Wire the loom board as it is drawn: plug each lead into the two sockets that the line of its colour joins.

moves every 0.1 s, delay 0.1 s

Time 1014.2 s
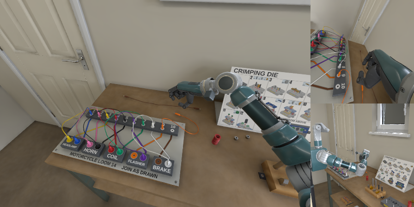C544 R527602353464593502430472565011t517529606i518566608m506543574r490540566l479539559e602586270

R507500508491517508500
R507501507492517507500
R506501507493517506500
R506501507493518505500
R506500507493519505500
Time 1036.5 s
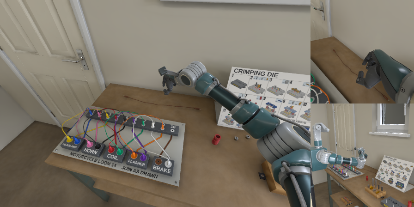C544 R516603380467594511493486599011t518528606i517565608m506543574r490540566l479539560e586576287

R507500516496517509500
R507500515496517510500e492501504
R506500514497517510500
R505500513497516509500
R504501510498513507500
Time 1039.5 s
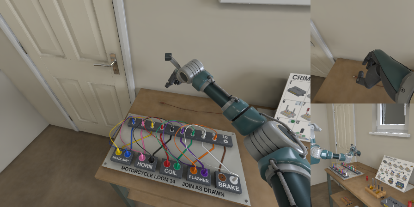C544 R521604392451585520538500593011t518528606i517565608m506543574r490540566l479539560e580578290

hold
hold
R499510499
R499521499
R499536500
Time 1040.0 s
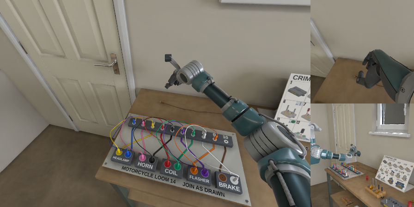C544 R521606392451585520538500592011t518528606i517565608m506543574r490540566l479539560e580579290

R499544500
R499549500
R499546500e493518495
R499537500e493513497
R499527499e494510498
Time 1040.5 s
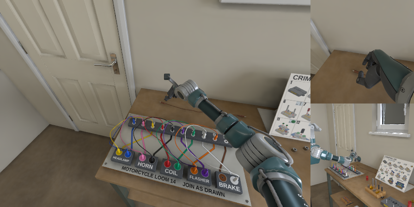C544 R521628392451585520538500593011t518528606i517565608m506543574r490540566l479539560e577589287

R499516499e495507499
R499511499e496504499
hold
hold
hold
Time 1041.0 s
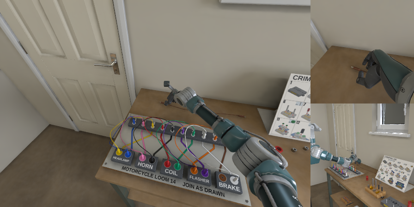C544 R521635392451585520538500593011t518528606i517565608m506543574r490540566l479539560e576592286

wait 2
R495505503500501500500
R491512507500502501500
R489517509
R490517508500502500500
R493514505
R496511503
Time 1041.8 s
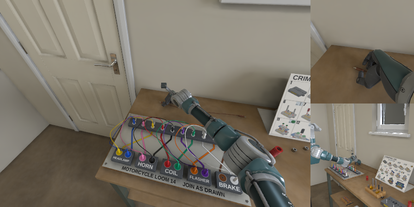C544 R518641396451585521540501592011t518528606i517565608m506543574r490540566l479539560e569593288

R498508501
R499508500
hold
hold
R499501499
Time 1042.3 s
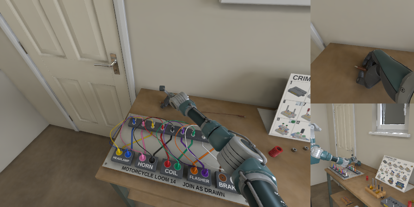C544 R517646397451585521540500591011t518528606i518565608m506543574r490540566l479539560e566595289

Rt499500500r500500501
Rt499503500i500498500
Rt500505500i501495500
hold
R499502499i501495500
Ri500495500
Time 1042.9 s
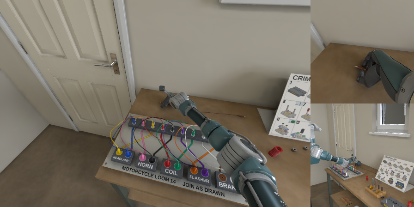C544 R517646397451585521540500591005t518532606i518562608m506543574r490540566l479539560e565595289

Rt499502500i500495500
Rt499502500i500495500
Rt499503500i500495500
Rt499502500i500497500
Rt500503498i501496498m500500499r500500499l500500499
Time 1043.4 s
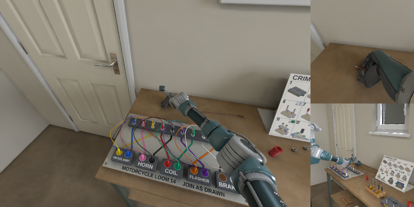C544 R517646397451585522541500591000t518534606i519556608m506543574r490540566l479539560e565595289

Rt501508496i502492495m500500497r500500497l500500497
Rt501512494i502488493l501500497
Rm501500497r500500497
Rm501500497r500500497l501501497
R498500498t501512494m500500497r500500497
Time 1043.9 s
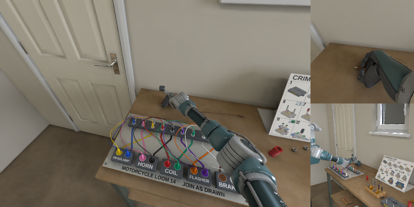C544 R517646397451585521540500591000t518535606i522555608m506543571r490540564l479539557e565595289

R498497498m500500497r500500497
R499493498m500500497r500500497l500500498
R499487499t501511494i499490494m500500497l500500498
R499482499t501507496i498493496m500500497r500501497l500500498
R499481499t500506497i496494497l500501498
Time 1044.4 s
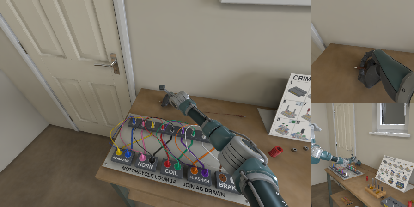C544 R517644397451585521540500591000t517535607i524554608m507543566r490540559l479540553e566594288

R499484499i495495497m500501498
R499490499i499494496r500501499
Ri501493496m500501499l500501499
hold
Rm500501499r499501499
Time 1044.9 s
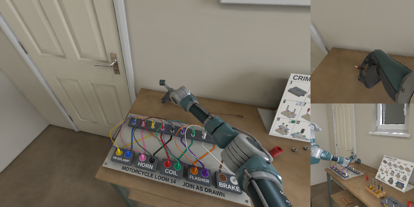C544 R517637397451585521541500591000t516535607i519555609m506544563r490541557l478541551e568592289

R498501499
R499507499e498500501
R499513499e496502501
R500516499e495504500
R498515498t500506497r500501500e494504499
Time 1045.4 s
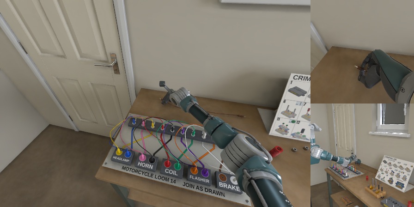C544 R517640397451585521541500591000t516535607i519555609m506545562r490542556l478542551e568592289

R499511498
R499507499
hold
R499502499
hold
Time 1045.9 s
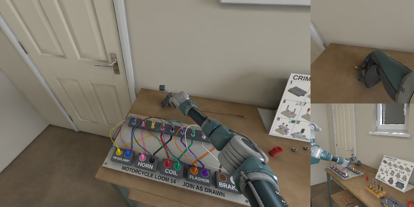C544 R517645397451585521540500591000t516535607i519554609m506545562r490543556l478542551e566594289

hold
Rt500505498i501494497
Rt500502499i501498499
Rt500499500i500501500
hold
